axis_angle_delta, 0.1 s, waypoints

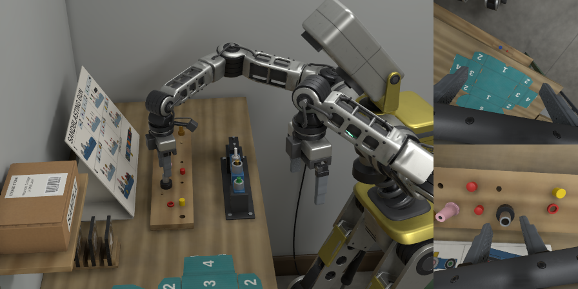R 529 -268 85, 0 0 -100, 0 100 0, 43. L 350 270 355, 0 0 -100, 0 100 0, 110. Camera 891 1368 1244, -25 -80 -55, -95 32 -3

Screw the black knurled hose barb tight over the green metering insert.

right position: 0.0 0.0 -3.5; rotation: -0.05 0.86 -0.51 0.1
left position: 0.0 0.0 -0.1
